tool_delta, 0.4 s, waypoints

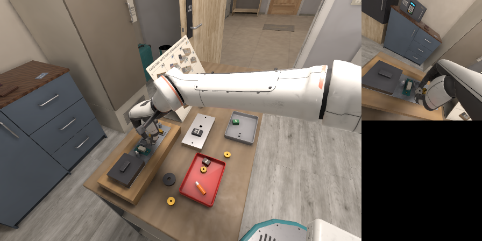R -155 482 400, -2 100 0, -79 -1 61, 9, tips 21 46 176, 22 88 178, 9 64 91, -14 60 81, -31 59 74. Base. Camera 581, -5 70 71, 100 7 0

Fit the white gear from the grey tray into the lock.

R499500512501502500491t500505498i501495499m500499500r500500500l501500500 B500500500
